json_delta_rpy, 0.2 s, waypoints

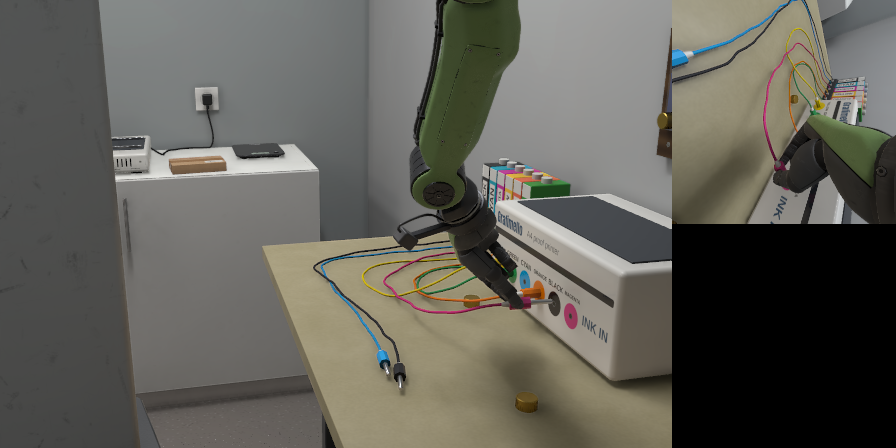R 86 -648 89, -49 -47 -73, 86 -42 -30, 2, tips 15 36 125, 16 62 126, 7 44 65, -10 41 58. Base. Camera -643 -54 461, 87 -40 -28, -42 -91 -1

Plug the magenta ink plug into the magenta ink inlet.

{"arm": {"position": {"x": -3.0, "y": -23.3, "z": -5.0}, "rotation": {"roll": 6.6, "pitch": 1.5, "yaw": 14.0}, "grip": 0.00, "thumb": {"thumb_x": 0.6, "thumb_y": 6.6, "thumb_z": -1.6}, "index": {"index_x": 0.7, "index_y": -6.4, "index_z": -1.5}, "middle": {"middle_x": -0.1, "middle_y": 0.0, "middle_z": -0.1}, "ring": {"ring_x": 0.0, "ring_y": 0.0, "ring_z": -0.1}}, "base": {"forward": -0.1, "left": 0.0, "turn_left": 0.0}}
